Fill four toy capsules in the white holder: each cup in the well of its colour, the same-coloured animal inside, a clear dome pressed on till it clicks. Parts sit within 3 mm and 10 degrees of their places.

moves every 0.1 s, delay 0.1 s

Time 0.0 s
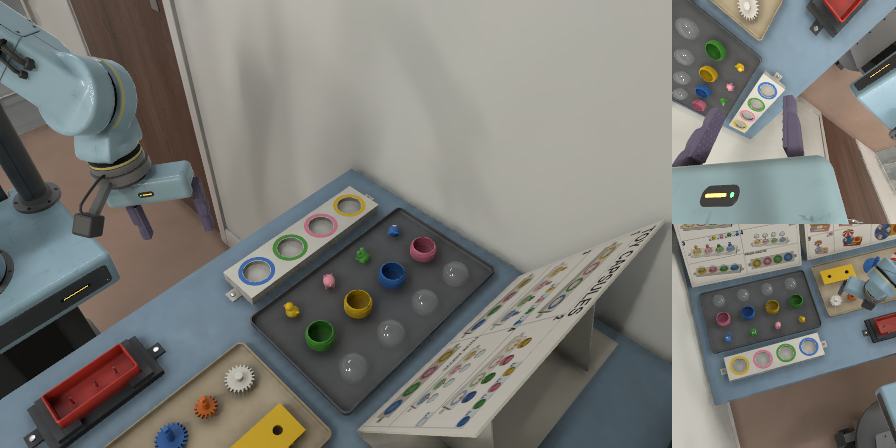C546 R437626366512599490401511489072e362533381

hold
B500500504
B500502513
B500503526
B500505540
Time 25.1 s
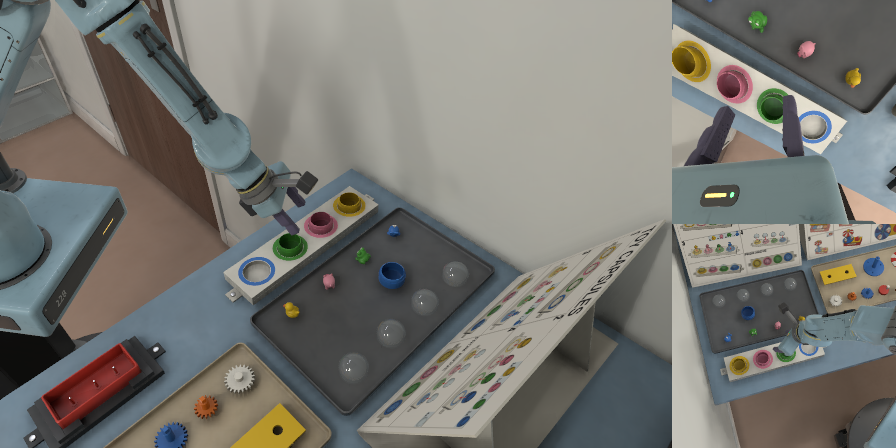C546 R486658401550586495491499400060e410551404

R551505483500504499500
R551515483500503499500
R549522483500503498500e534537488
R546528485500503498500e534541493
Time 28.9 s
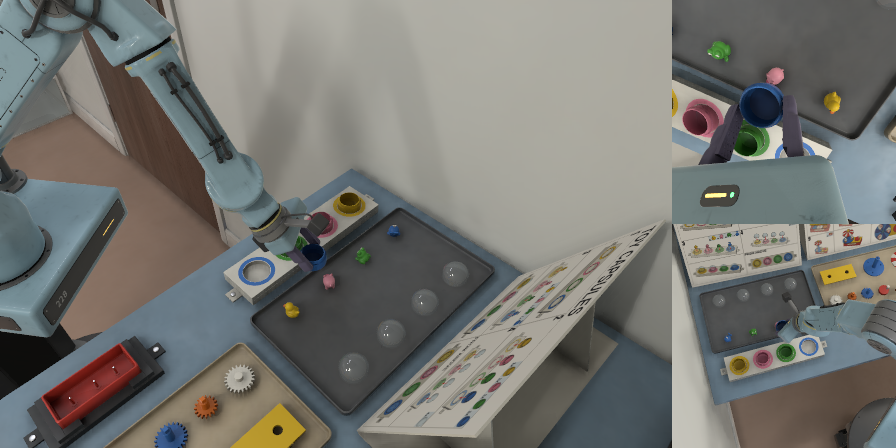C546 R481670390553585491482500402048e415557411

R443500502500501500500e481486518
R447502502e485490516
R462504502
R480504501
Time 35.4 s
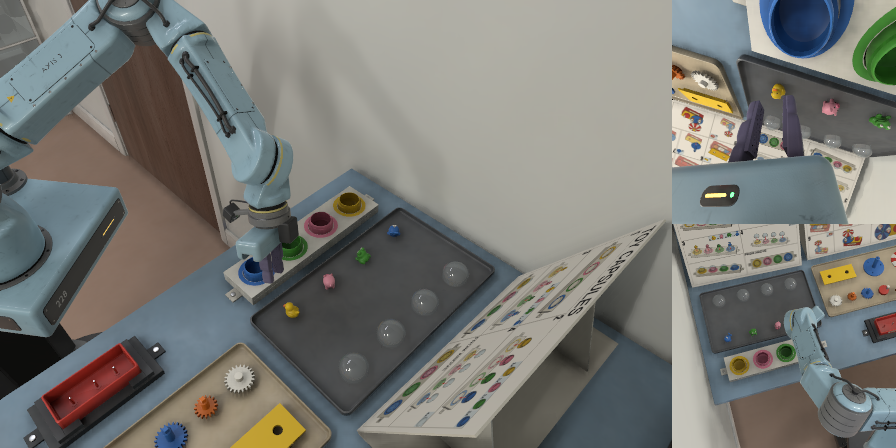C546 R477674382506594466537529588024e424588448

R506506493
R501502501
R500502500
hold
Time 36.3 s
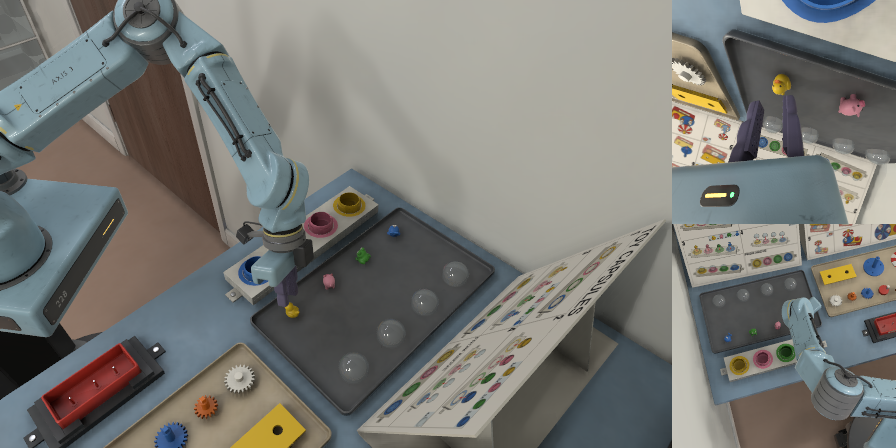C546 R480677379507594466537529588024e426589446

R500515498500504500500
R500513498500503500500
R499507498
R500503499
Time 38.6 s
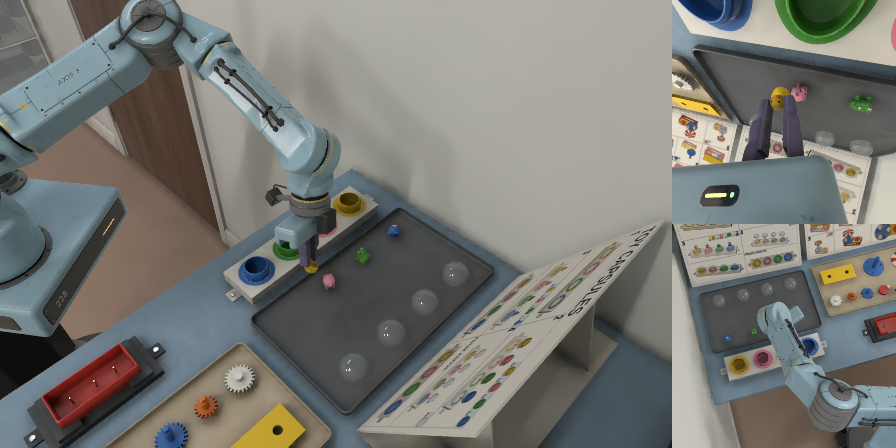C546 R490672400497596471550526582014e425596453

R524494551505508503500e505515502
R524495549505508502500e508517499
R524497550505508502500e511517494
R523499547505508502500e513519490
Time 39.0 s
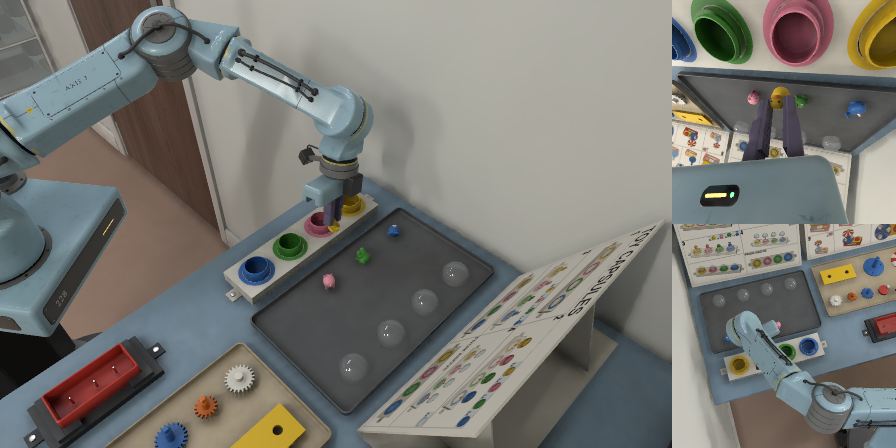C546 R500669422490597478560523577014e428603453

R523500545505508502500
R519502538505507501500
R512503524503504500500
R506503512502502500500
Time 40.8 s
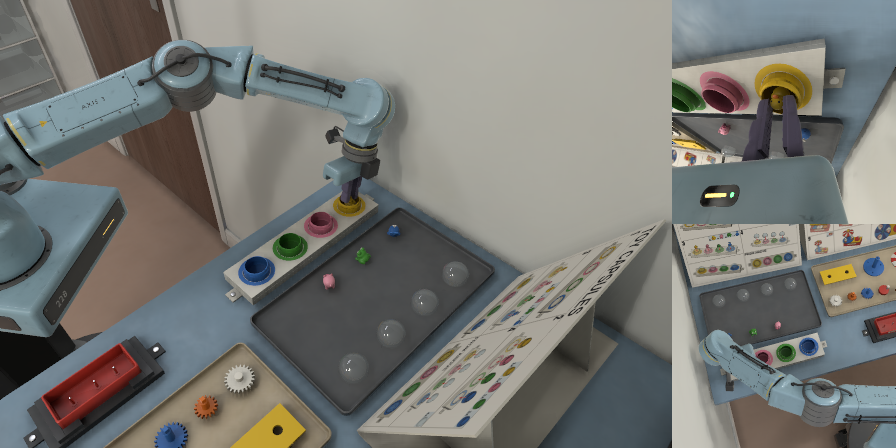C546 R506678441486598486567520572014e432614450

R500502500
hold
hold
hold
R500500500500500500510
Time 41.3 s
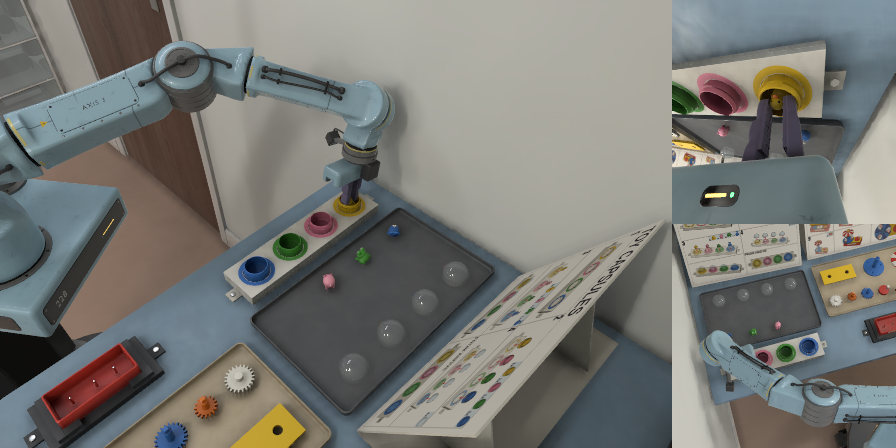C546 R506679441486598486567520572014e432615450

R500500500500500500505
hold
hold
R500499500500500500504
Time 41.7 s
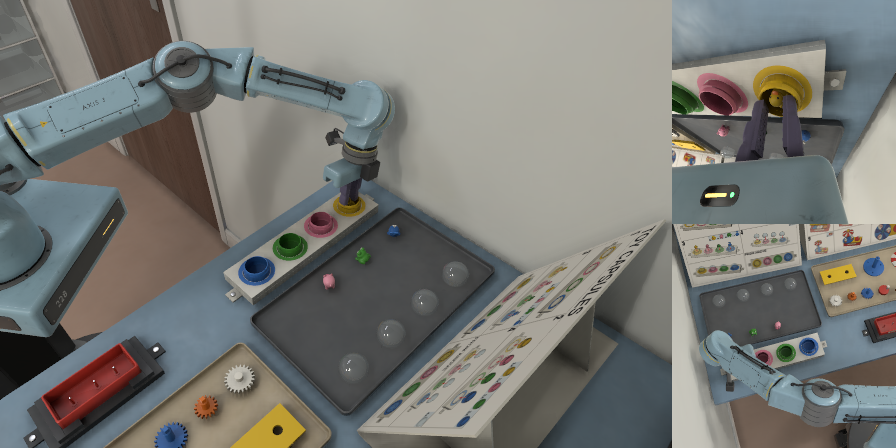C546 R506679441486598486567520572019e432615450

R500497500
R501493501
R502489502
R504486501
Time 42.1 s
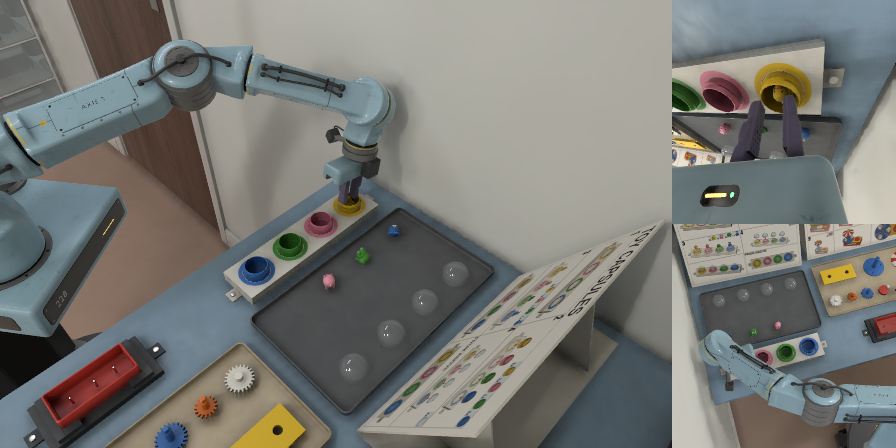C546 R506676442486598485567520572023e433613450

R506484497
R506488495
R503495498
hold
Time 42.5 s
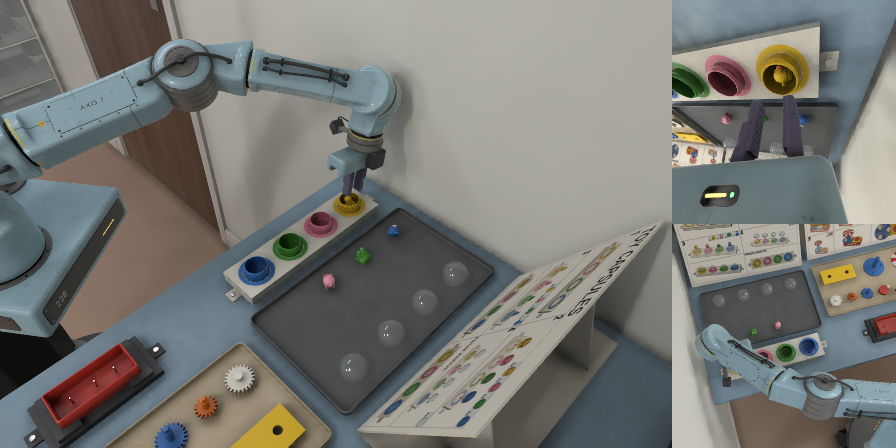C546 R508671441486598485567520572023e434612446

hold
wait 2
R498495492500502498504
R496490482499506496500e492487509
R493491468498510494500e489484511
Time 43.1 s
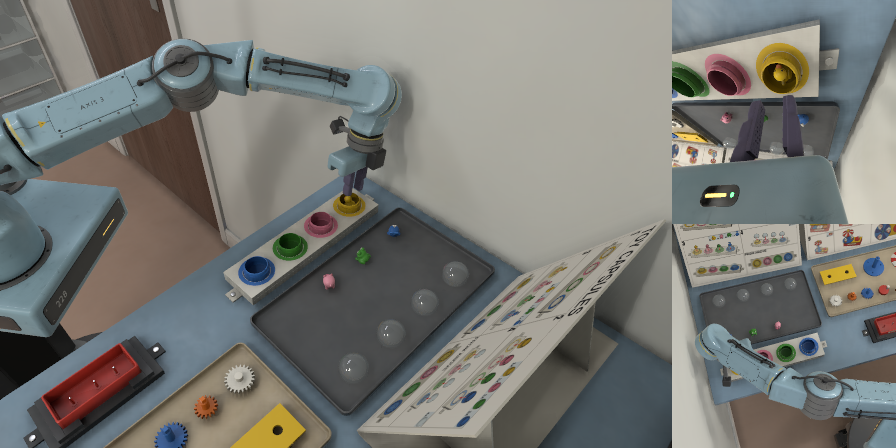C546 R508670438488598486569519570025e432609448

R491497458498514492500e489485511
R489500452497516490500e491488510
R489502451496516490500e492493508
R489505451495515491500e496499505
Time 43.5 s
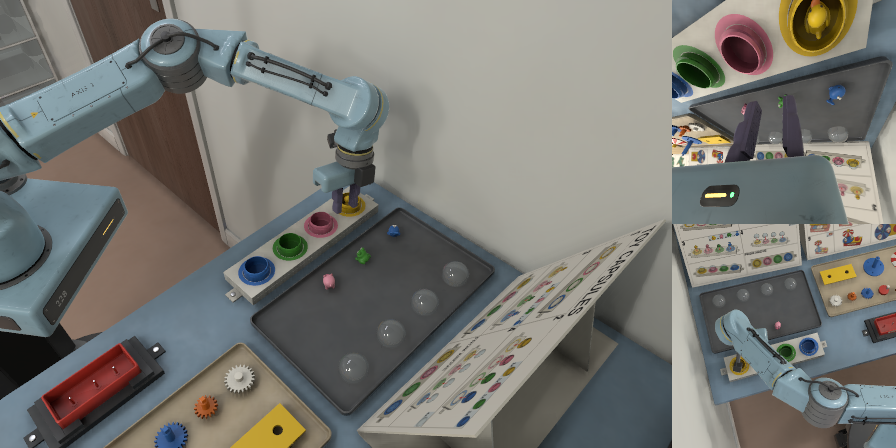C546 R504669420497599484584511553027e429604452

R489506452495515491500e500503503
R489509452495516491500e501508502
R490512455494515492500
R493512469496510495500
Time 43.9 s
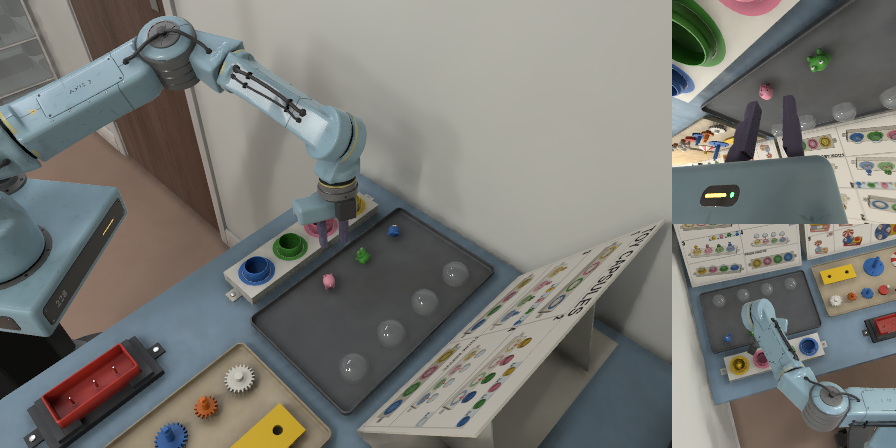C546 R499672399506597477595502532027e429607453

R497509487498504498500
R499506497
R500504500
hold
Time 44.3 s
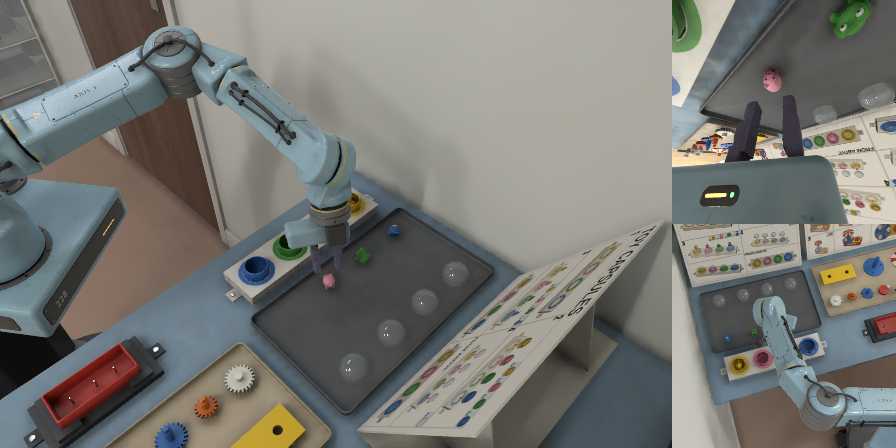C546 R498676393507596474597500526027e430609453

hold
hold
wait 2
R499507501500501500500
R498514501
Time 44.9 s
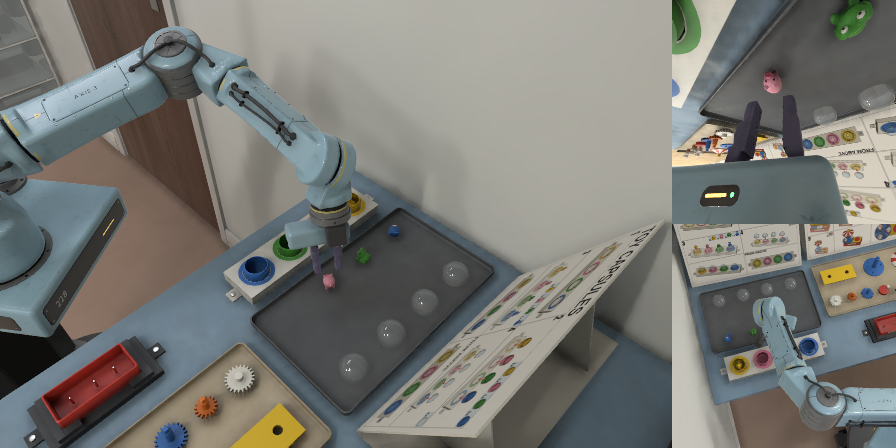C546 R498677393507596474597500525027e430610453

R497514501
R498509500
R499504500
hold
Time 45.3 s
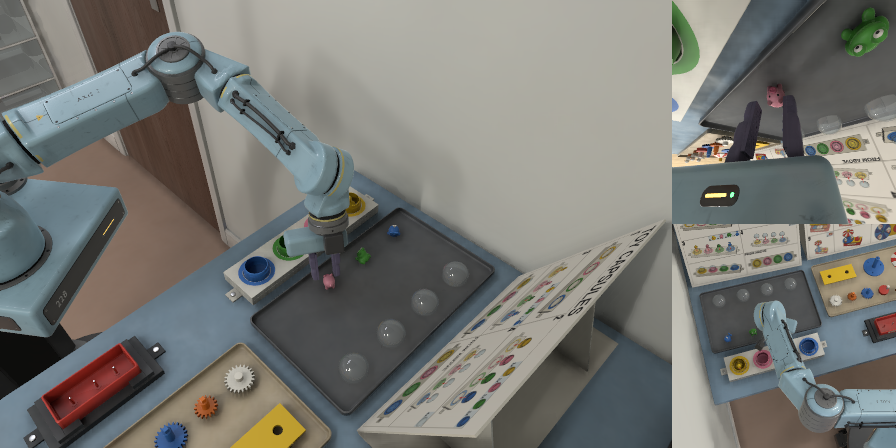C546 R497681393507596473597500525027e430612453

hold
R500500500500500500487
hold
hold
hold
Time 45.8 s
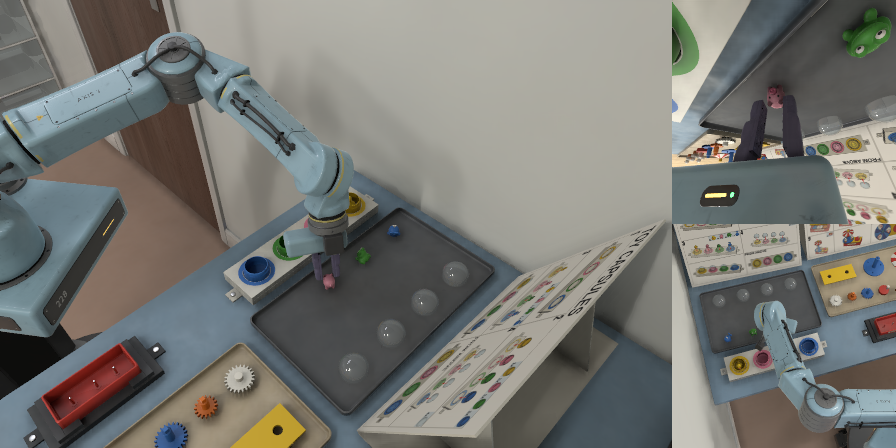C546 R497682393507596474597500525017e430612453

R500500500500500500495
hold
hold
hold
R500492502500499500500
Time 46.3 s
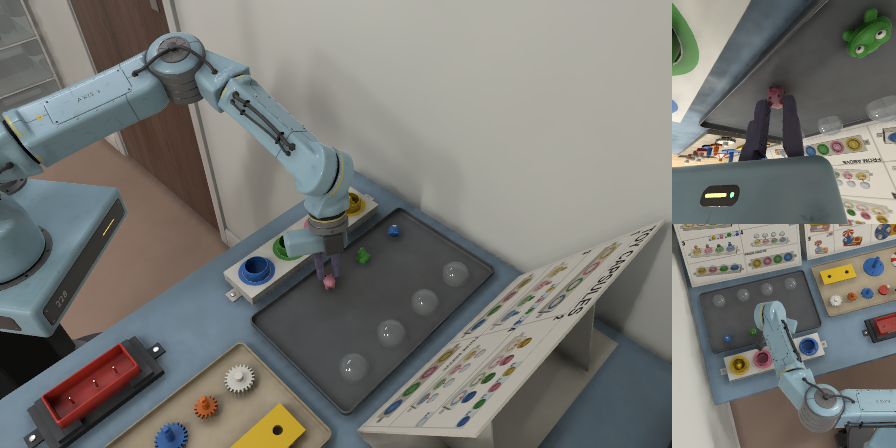C546 R497682393507596474597500525016e430612453

R500484506501497500500
R498482517504491501500e493480503
R498485527507486503500e491477503
R498487532508484504500e491477502
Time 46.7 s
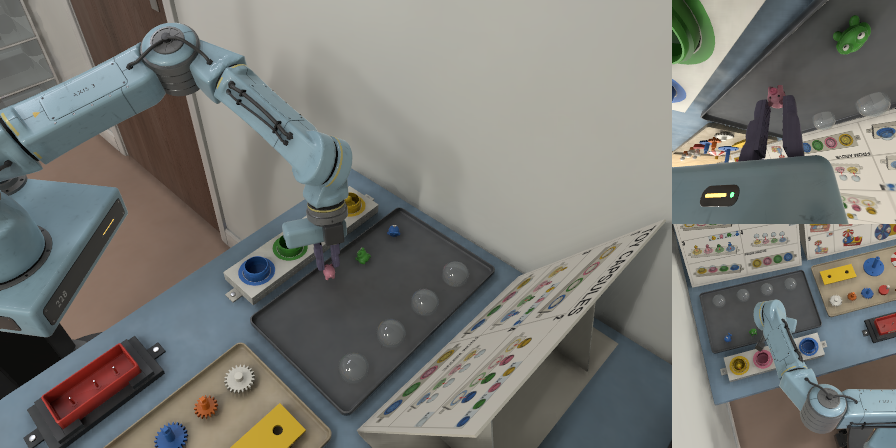C546 R497676398508597478594500534016e427604454

R498489533508483504500
R498490534508482504500
R498491533508483505500
R498493533507483506500
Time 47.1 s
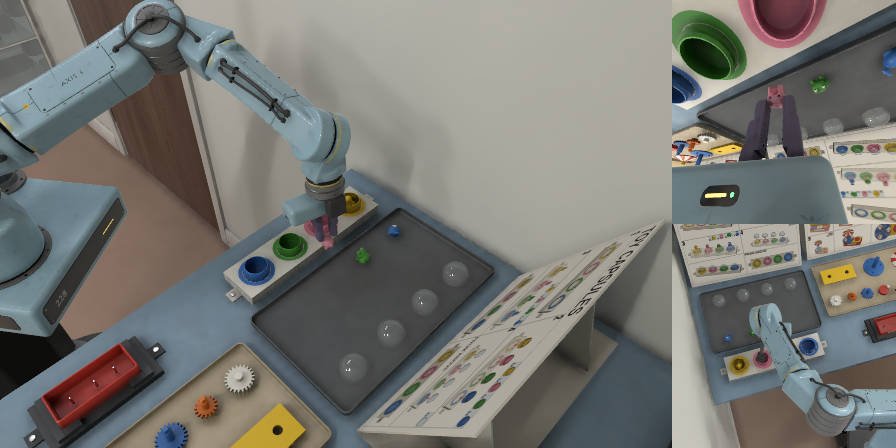C546 R496671413506599492582500557016e424595454

R498495530506484505500
R499496520505489503500
R499498509502495502500
R500500502
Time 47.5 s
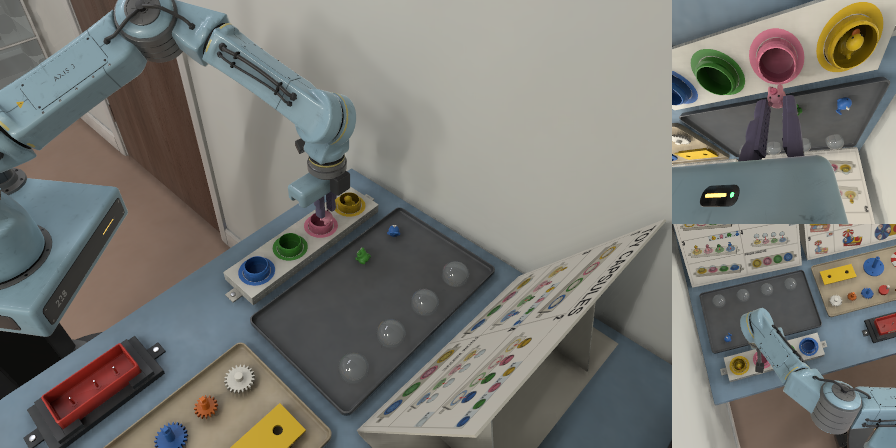C546 R495668423500600500570500572016e423591453

R500502501
hold
hold
hold
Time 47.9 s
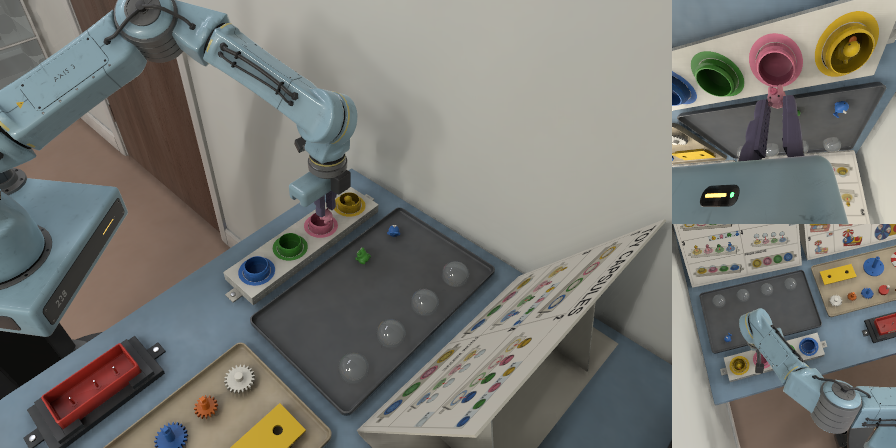C546 R495669424500600500569500572016e423592453

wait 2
R496504505e497503506
R492508509e494504510
R493512508e496506509
R497514503
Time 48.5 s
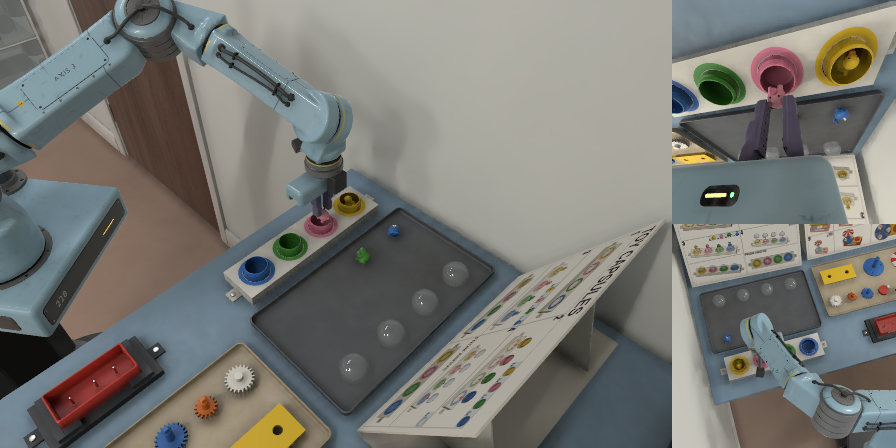C546 R492672426500600500569500572016e421593456

R499514501
R500511500
R500507500
R500504500
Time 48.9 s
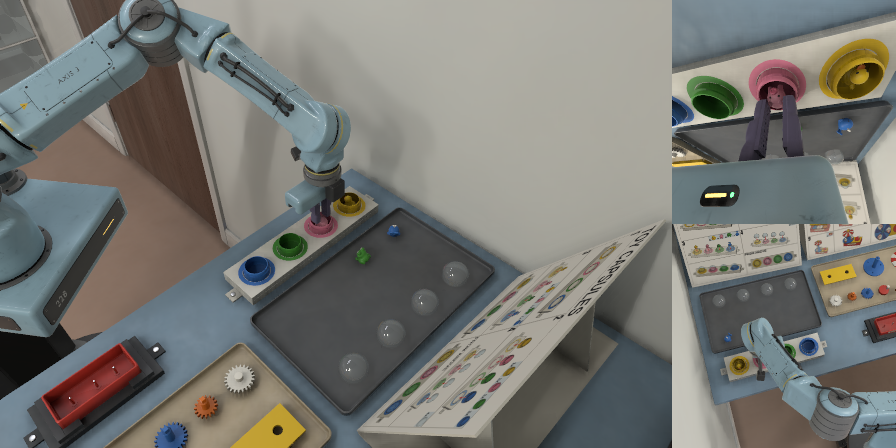C546 R492677427500600500569500572016e422596456

hold
R500501500500500500510
R500501500500500500503
R500500500500500500506
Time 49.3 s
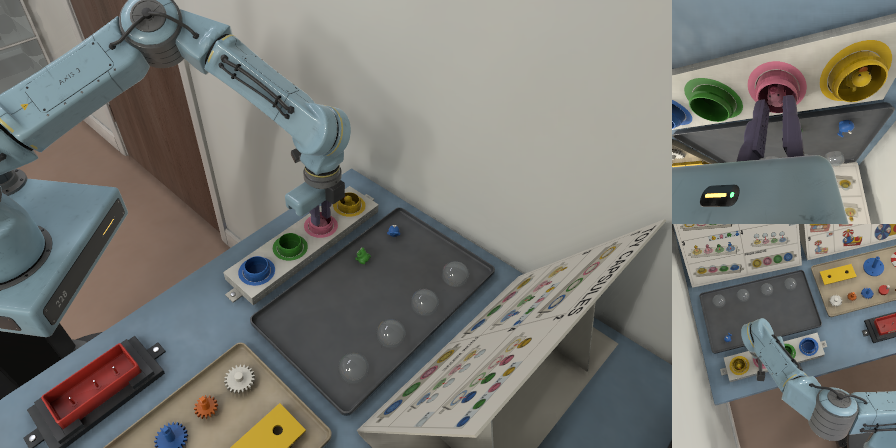C546 R492677427500600500569500572023e422596456

R500498501
R501496501
R501492501
R501488500
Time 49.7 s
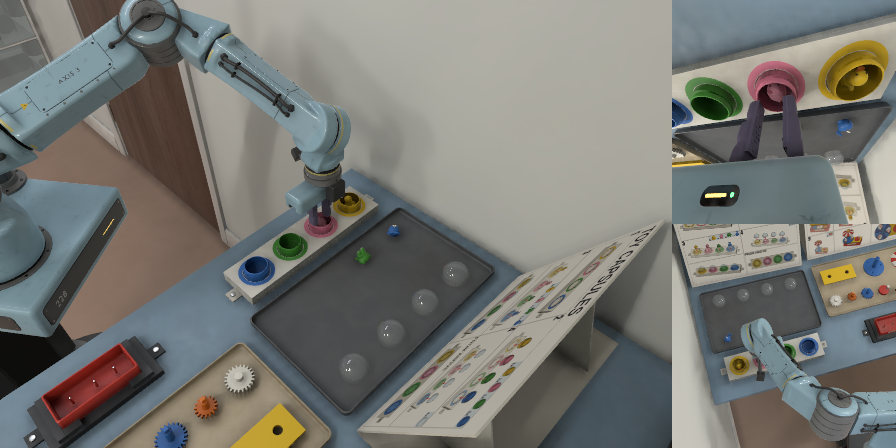C546 R492676427500600500569500572024e422595456

R503486498
R506487495
R505492495
hold
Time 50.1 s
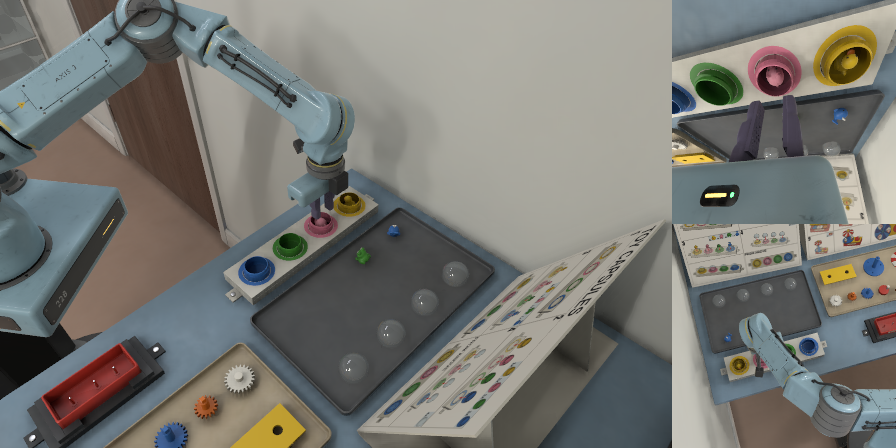C546 R494670425500600500569500572024e422593454

hold
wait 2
R505497496498499498505
R513495490496497495500
R522498482493494492500e505510500
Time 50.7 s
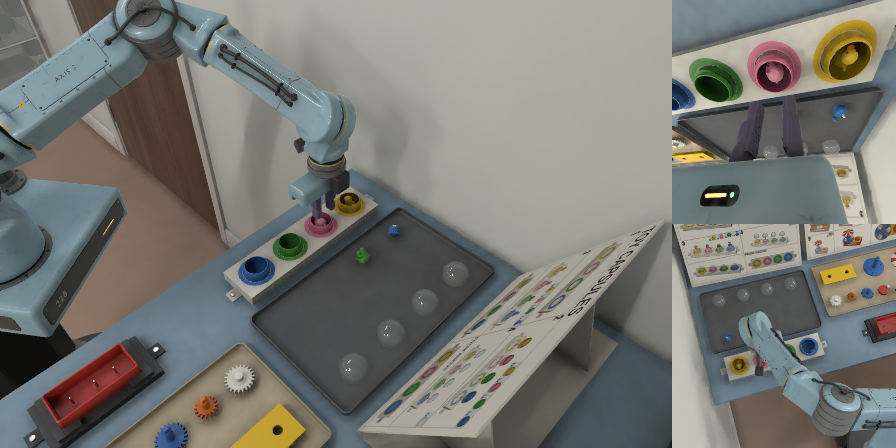C546 R496670424502600498568500573027e423593454

R529504475490492489500
R532511474489492487500
R531514475490492486500
R521513483493494490500
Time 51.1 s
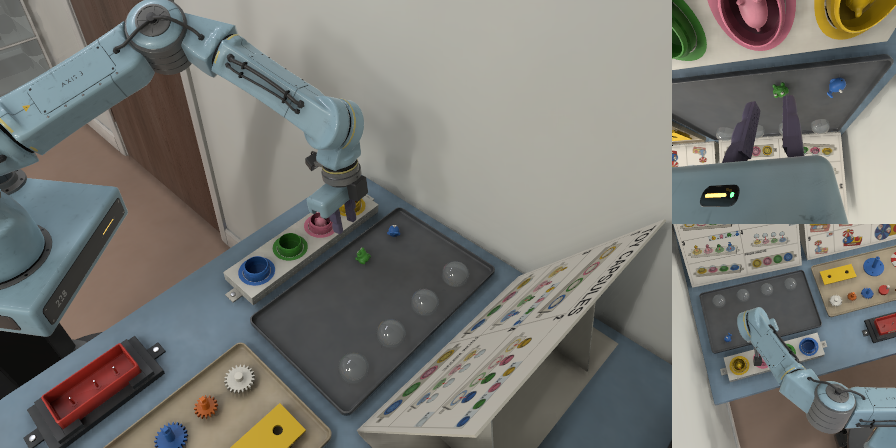C546 R508672414520597486560500580029e427600453

R510511491496497495500
R503507498
R501504500
hold
